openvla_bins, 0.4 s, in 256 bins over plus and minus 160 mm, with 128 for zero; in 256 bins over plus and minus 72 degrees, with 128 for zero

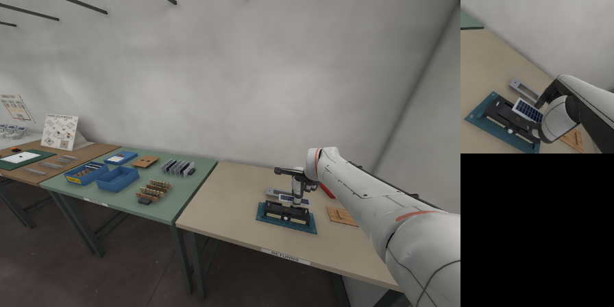R 274 189 650, 2 88 48, 30 -46 84, 21, tips 21 37 176, 22 95 178, 9 64 89, -14 60 80, -31 60 73. Base. Camera 576, 0 -89 -45

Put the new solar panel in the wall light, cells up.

114 156 143 128 128 128 11 128 128 128 128 128 128 128 128 128 128 128 128 128 128 128 128 128 128
